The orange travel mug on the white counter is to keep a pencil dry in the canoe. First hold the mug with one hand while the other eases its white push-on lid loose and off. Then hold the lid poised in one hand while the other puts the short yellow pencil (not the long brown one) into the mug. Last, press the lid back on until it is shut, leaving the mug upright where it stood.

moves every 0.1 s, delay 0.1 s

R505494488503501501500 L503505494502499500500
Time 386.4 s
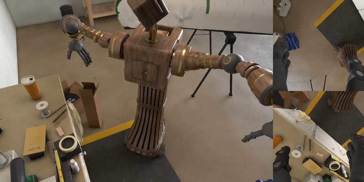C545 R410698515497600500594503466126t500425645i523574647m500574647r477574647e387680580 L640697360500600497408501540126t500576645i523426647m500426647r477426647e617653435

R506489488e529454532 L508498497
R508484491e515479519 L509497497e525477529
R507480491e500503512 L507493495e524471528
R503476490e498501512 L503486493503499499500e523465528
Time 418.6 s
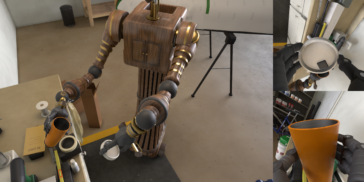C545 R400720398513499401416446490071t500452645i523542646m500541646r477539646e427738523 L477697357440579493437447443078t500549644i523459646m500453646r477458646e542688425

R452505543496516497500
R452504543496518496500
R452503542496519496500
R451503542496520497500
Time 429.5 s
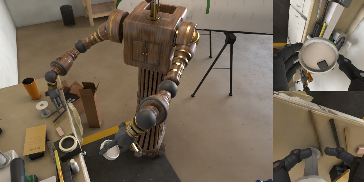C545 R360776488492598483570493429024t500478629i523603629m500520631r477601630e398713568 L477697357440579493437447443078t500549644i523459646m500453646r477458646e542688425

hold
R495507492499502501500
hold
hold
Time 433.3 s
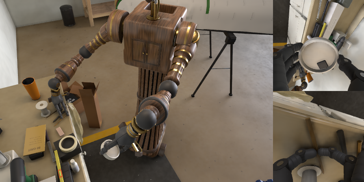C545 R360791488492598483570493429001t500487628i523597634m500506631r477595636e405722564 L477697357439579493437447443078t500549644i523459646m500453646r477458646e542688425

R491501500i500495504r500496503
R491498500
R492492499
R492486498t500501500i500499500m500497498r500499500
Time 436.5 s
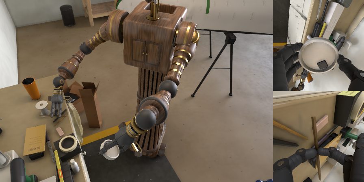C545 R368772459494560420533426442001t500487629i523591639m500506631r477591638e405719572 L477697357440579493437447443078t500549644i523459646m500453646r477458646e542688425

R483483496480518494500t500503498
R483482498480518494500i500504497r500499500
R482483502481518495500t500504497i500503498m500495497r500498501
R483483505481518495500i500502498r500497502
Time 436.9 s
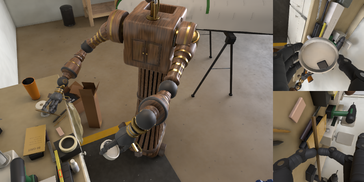C545 R361761459474533409508407464001t500487629i523591638m500506631r477590639e408718578 L477697357439579493437447443078t500549644i523459646m500453646r477458646e542688425

R484481507481518494500i500501499r500495503
R483480510481519494500r500495503
R481481513481520495500i500496503
R480481514481521495500i500495503r500497501
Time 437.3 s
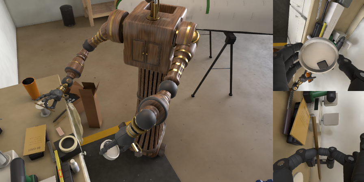C545 R357752462455513412493401489000t500488629i523592638m500506631r477585642e409719581 L477697357439579493437447443078t500549644i523459646m500453646r477458646e542688425

R478481516480521496500
R477481517480521496500
R475481518480520497500i500498501
R473481518480520497500i500497502r500500501
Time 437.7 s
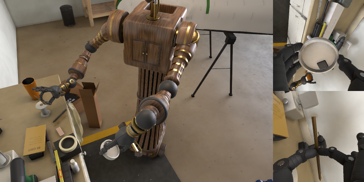C545 R348742470431493428487403522000t500488629i523587641m500506631r477583642e413722582 L477697357439579493437447443078t500549644i523459646m500453646r477458646e542688425

R471482517479520498500
R469483517479520499500
R467484516479520499500
R465484516479520499500i500500499r500501499
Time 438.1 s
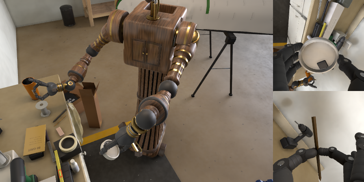C545 R335731479412476458495418557000t500488629i523584643m500506631r477583643e416728573 L477697357440579493437447443078t500549644i523459646m500453646r477458646e542688425

R465485516478520499500
R465486517478519499500i500499500r500501499
R466487518478519499500i500498501r500499500
R467487520478519499500
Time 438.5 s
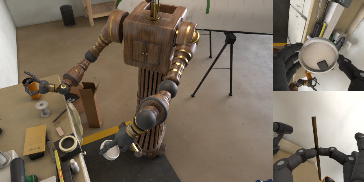C545 R323725486405471488510437577000t500488629i523583642m500506631r477584642e415731563 L477697357440579493437447443078t500549644i523459646m500453646r477458646e542688425

R470489522478520498500
R472490523479520497500
R475493525479520497500
R478494527479520497500
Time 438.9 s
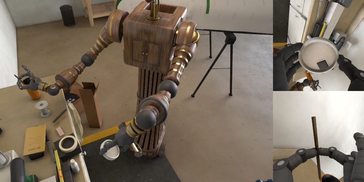C545 R312719497406476524532463587000t500488629i523582643m500506631r477582643e411730549 L477697357440579493437447443078t500549644i523459646m500453646r477458646e542688425

R482496527480521496500
R486497527480521496500
R490499528480521495500
R494500527481522494500
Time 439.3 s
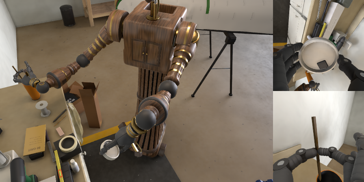C545 R307717509417494555555487582000t500488629i523582643m500506631r477582643e405725539 L477697357440579493437447443078t500549644i523459646m500453646r477458646e542688425

R497504523483520495500
R498510519486517496500
R497517514490513496500t500503498i500501499m500496498r500501500
R496523510493509498500i500504498m500497498r500504498
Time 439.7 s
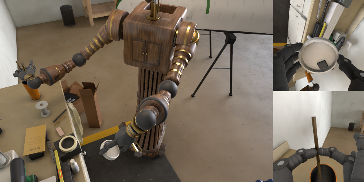C545 R308719518434514574574499567000t500488629i523582643m500506631r477582643e400719533 L477697357440579493437447443078t500549644i523459646m500453646r477458646e542688425

R496529506496506499500i500506497r500505497
R495534503i500506497r500505497
R494537503i500505497r500504497
R494538504500502500500
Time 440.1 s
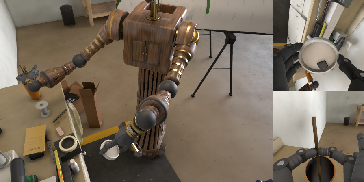C545 R309731520438519576578500563001t500488629i523588640m500506631r477587640e401719530 L477697357440579493437447443078t500549644i523459646m500453646r477458646e542688425

R494536506
R494534507501503499500
R494529508m500497499r500502500
R495523509
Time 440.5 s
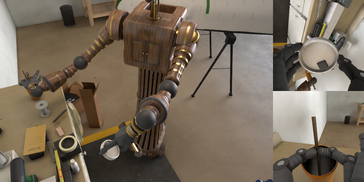C545 R309742520438519576578500563001t500488629i523590639m500506631r477589638e403721527 L477697357440579493437447443078t500549644i523459646m500453646r477458646e542688425

R495518509
Rr500501499
Rr500503498
hold
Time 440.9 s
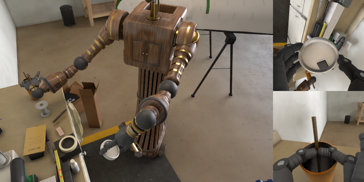C545 R309745520438519576577500563001t500488629i523590639m500506631r477592638e404721526 L477697357440579493437447443078t500549644i523459646m500453646r477458646e542688425

Rr500501499
Rr500502499
hold
R494509506r500499500
hold
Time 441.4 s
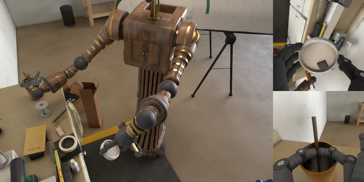C545 R309745520438519576577500563001t500488629i523590639m500506631r477595636e404721526 L477697357440579493437447443078t500549644i523459646m500453646r477458646e542688425

hold
Rr500498502
hold
Rt500501499m500498499r500499501
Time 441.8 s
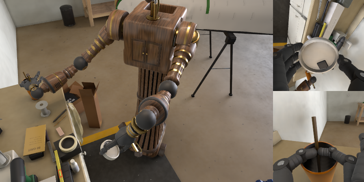C545 R309744520438519576577500563001t500488629i523590639m500506631r477593637e404721525 L477697357440579493437447443078t500549644i523459646m500453646r477458646e542688425

Rt500501500m500499500r500500499
Rt500499500m500501500r500502498
Rt500497500m500503500r500501499
Rt500496500m500504500
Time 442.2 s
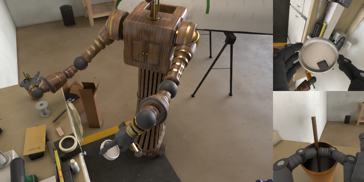C545 R309744520438519576577500563002t500487629i523590639m500507632r477592637e404721525 L477697357440579493437447443078t500549644i523459646m500453646r477458646e542688425

Rt500493500i500502499m500509500r500502499
Rt500495500i500507495m500509500r500506496
Rt500498500i500509493m500506499r500507494
Ri500509493r500506495
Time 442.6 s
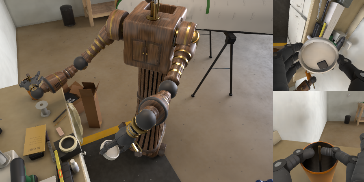C545 R309744520438519576577500563014t500482629i523593637m500514631r477595635e404721525 L477697357440579493437447443078t500549644i523459646m500453646r477458646e542688425

Rr500505496
R496510506i500504497
R498507503
R501503499
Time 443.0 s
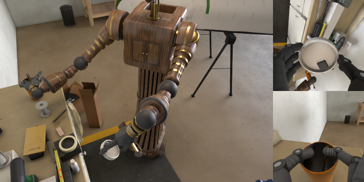C545 R309744519438519576577500563017t500482629i523602630m500516630r477602629e404721525 L477697357440579493437447443078t500549644i523459646m500453646r477458646e542688425

R506497494502502500500
R510491489501498501500
R514483488501492503500
R517483494501486504500
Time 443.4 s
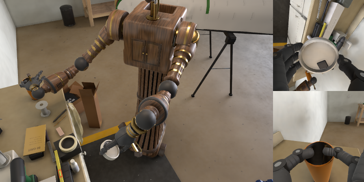C545 R313739515436519575576500565017t500482629i523603629m500516630r477602629e406723527 L477697357440579493437447443078t500549644i523459646m500453646r477458646e542688425

R517488501502481506500
R516496505502478507500
R514508507502476506500
R514519507503476506500
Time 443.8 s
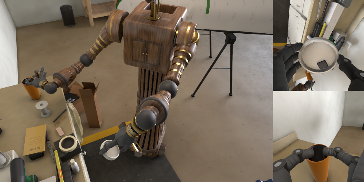C545 R322733514417511554555502584017t500482629i523603629m500516630r477602629e409728550 L477697357439579493437447443078t500549644i523459646m500453646r477458646e542688425

R513528506502477506500
R512533506502479505500
R508531506501484504500
R503524505501490503500
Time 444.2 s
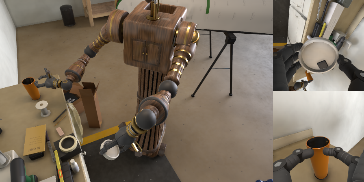C545 R329743516402503521521501598017t500482629i523603629m500516630r477602629e414726574 L477697357439579493437447443078t500549644i523459646m500453646r477458646e542688425

R500515503501495502500
R498508501
hold
hold
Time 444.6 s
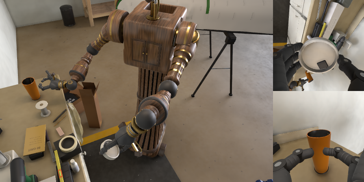C545 R331749517401501511511500599017t500482629i523603629m500516630r477602629e416726580 L477697357439579493437447443078t500549644i523459646m500453646r477458646e542688425

hold
hold
R497503501
hold
R497503501
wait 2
Rt500500501m500501501
